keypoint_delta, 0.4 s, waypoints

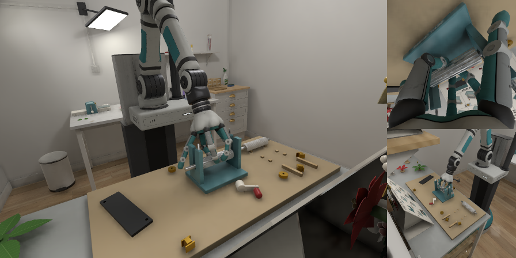R 54 291 531, 22 90 -38, 46 -44 -77, 29, tips 0 -21 146, 102 -33 138, 12 20 146, -12 20 146, -106 -35 135. Base. Camera 373, -2 34 94, 100 6 0

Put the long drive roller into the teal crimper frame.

R500502500506494489494506511t500502499i501500500m500498500r501498499l499500499 B499500500
